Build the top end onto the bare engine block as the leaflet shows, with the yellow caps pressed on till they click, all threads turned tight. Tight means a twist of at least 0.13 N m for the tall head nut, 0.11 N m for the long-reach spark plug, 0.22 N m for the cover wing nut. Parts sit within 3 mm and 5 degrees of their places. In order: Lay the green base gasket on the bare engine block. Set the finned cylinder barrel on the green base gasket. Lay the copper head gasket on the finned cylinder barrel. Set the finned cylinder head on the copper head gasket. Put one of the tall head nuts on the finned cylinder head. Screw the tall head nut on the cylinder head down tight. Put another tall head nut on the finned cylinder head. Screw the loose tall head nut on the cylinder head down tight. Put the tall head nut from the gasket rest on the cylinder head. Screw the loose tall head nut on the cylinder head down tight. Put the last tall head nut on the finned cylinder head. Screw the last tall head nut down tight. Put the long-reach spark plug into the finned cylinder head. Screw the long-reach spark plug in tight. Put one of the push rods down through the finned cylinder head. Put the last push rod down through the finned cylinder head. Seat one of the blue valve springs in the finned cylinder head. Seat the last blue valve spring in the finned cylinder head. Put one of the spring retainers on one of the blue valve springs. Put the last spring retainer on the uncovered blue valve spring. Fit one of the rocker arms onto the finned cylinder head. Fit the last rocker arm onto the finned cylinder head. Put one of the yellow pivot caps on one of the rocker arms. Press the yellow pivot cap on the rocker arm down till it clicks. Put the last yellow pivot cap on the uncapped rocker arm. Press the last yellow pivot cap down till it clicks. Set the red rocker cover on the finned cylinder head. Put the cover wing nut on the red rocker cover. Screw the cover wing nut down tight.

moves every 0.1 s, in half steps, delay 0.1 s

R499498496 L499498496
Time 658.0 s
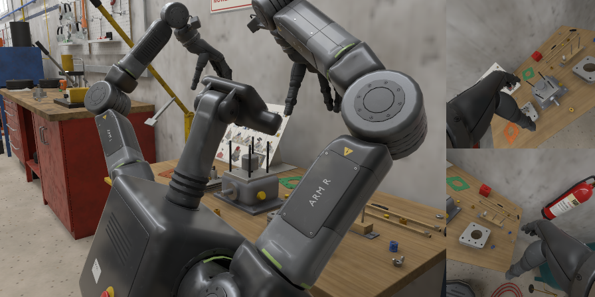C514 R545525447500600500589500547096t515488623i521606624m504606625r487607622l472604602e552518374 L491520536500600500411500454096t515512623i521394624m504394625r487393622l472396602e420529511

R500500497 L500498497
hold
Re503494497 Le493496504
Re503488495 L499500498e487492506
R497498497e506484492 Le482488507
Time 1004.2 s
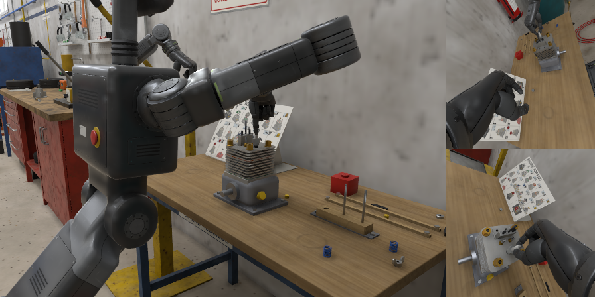C514 R525555541500600501515499599001t516535624i516556626m506545563r490543556l478542551e552494443 L463528619500600499408500539014t515474624i515432625m507457574r490460566l478461560e384524612

hold
R501500496500536500500t501515495i502485494
R501500496500572500500t502516495i503484494
R501500496500596500500
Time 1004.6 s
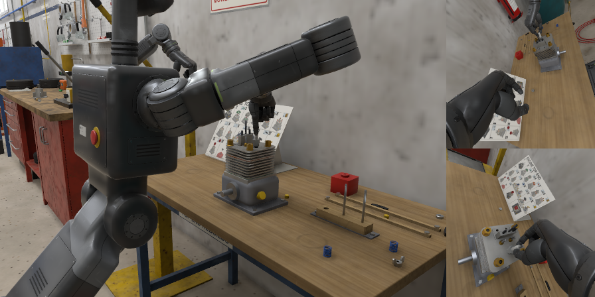C514 R525556540500600501522499597001t516535624i516556626m506545563r490543556l478542551e552494444 L463528619500600499408500540014t515474624i515432625m507457574r490460566l478461560e384524612

R501500496500606500500
R501500496501610498500
R501500496501614498500
R501498496500614500500
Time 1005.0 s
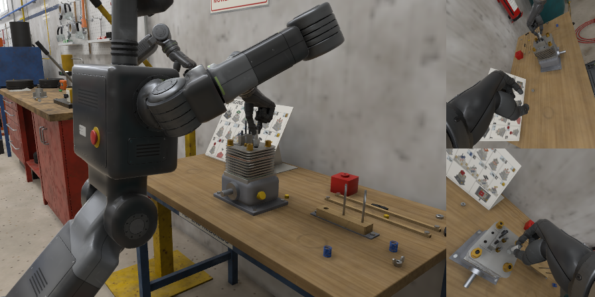C514 R525556540502600501586498551000t515535624i518556626m506545563r490543556l478542551e545485465 L463528619500600499408500540014t515474624i515432625m507457574r490460566l478461560e384524612

R499500494500614500500e451486598
R499500494500612500500
R499500494498612499500e457502578
R499500494499612502500t504516494e458502566
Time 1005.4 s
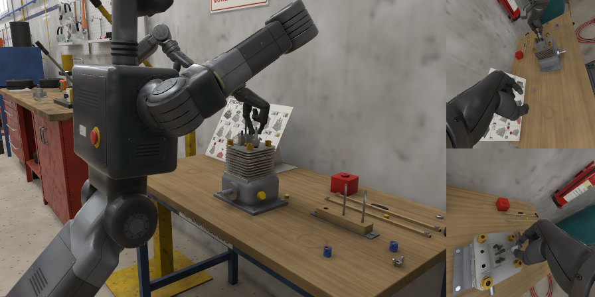C514 R525556540502600500599498484000t515535624i518556626m506545563r490543556l478542551e538483479 L463528619500600499408500540014t515474624i515432625m507457574r490460566l478461560e384524612

R498500496500612500500e454492555
R498500496500612500500e462500547
R498498496500610500500
R498500496500610500500
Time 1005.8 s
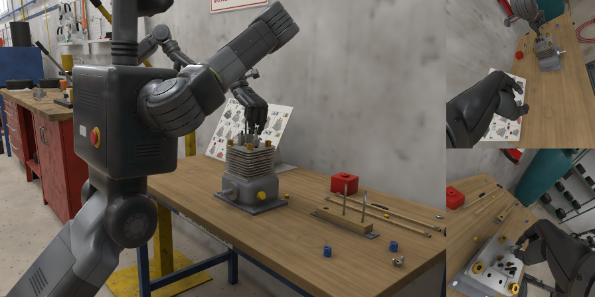C514 R525556540501600498558498419001t515535624i518555626m506545563r490543556l478542551e530483491 L463528619500600499408500540014t515474624i515432625m507457574r490460566l478461560e384525612

R498500496500610500500
R498498496500584500500t505517495e508516503
R500498497502542501500
hold
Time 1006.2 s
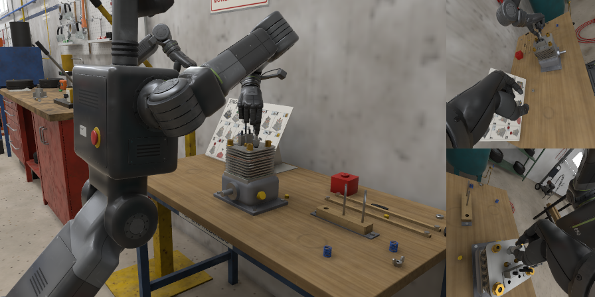C514 R524556540500600497490497400001t515534624i518555626m506545563r490543556l478542551e531488493 L463528619500600499408500540014t515474624i515432625m507457574r490460566l478461560e384525612

hold
hold
Rt505516494
Rt502508498i500493498
R500496497500492500500t500499500i500500499
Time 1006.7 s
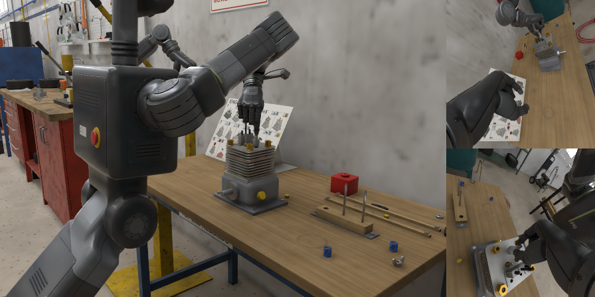C514 R524556540500600498485498401001t516534625i518555626m506545563r490543556l478542551e531488493 L463528619500600499408500540014t515474624i515432625m507457574r490460566l478461560e384525612

R501496498503456500500t500499500i500501500
R502498501506414499500t500498500i500501500
R500496500504390501500t500498500i500501500e490472490
R498496499502388501500t500496500i500502499
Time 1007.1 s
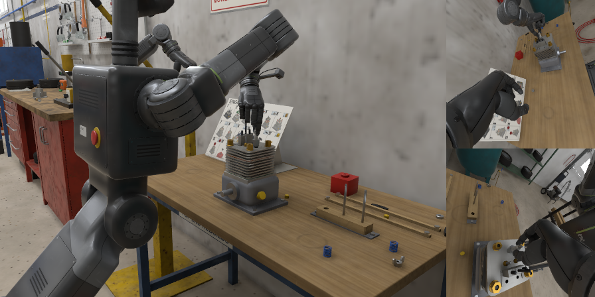C514 R525556540500600500515500401004t515533625i518558626m506545563r490543556l478542551e530486493 L463528619500600499408500540014t515474624i515432625m507457574r490460566l478461560e384525612

R500498497500386500500t500495500i499507499m500499505r500499502l500499501
R500500497500386500500t500498500i498507499m500498507r500498506l501498505
R501498496500386500500i497505500m500498508r500498504l500498504e518476449
R501496496500388500500i498500500m500500506r500497504l501498506
